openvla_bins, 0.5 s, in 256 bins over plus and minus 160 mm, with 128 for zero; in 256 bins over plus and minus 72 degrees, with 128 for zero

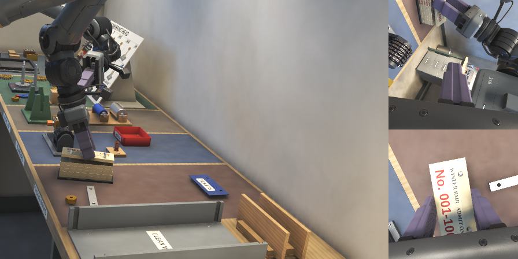R -266 52 1492, 24 92 30, 15 27 -95, 55. L -316 -122 1647, -23 56 -80, 7 -81 -59, 0. Base. Camera 577, 15 -95 -28

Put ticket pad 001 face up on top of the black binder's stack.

126 136 129 132 129 125 122 128 128 128 128 128 128 0 128 128 128
